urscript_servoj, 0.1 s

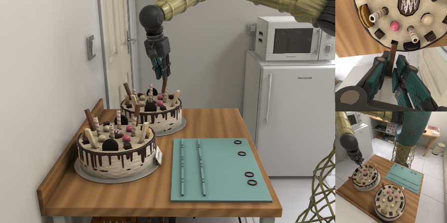R joints 122 62 50 105 -82 -94 -8, 653 -472 179, -23 -22 -95, 70 -71 0, 15. Torso joints 702. Base. Camera 1002 799 512, -26 -90 -35, -96 28 -2
servoj([2.1245, 1.0894, 0.8748, 1.8380, -1.4232, -1.6425, -0.1364])
rq_move(220)
set_torso([0.702])
set_base([0.000, 0.000, 0.0000])

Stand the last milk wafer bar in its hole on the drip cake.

servoj([2.1168, 1.0843, 0.8711, 1.8363, -1.4248, -1.6302, -0.1329])
rq_move(228)
set_base([0.000, 0.000, 0.0002])
